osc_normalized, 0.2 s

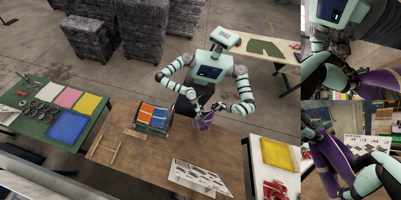R 431 19 1217, -15 76 -64, 99 8 -14, 41, tips 13 13 105, 17 66 105, 3 66 105. L 438 68 1302, 21 -37 -91, 86 50 0, 0, tips 14 -31 104, 18 -44 106, 3 -44 105. Base. Camera 1005 -280 2125, -51 -14 -85, -31 95 2

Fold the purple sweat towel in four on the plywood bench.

[0.000, 0.000, 0.000, 0.000, 0.000, 0.000, 0.22, 0.000, 0.012, 0.000, 0.000, -0.012, 0.000, 0.000, -0.013, 0.000, 0.000, 0.000, 0.000, 0.000, 0.000, 0.000, 1.00, 0.000, 0.000, 0.000, 0.000, 0.000, 0.000, 0.000, 0.000, 0.000, 0.000, 0.000, 0.000]
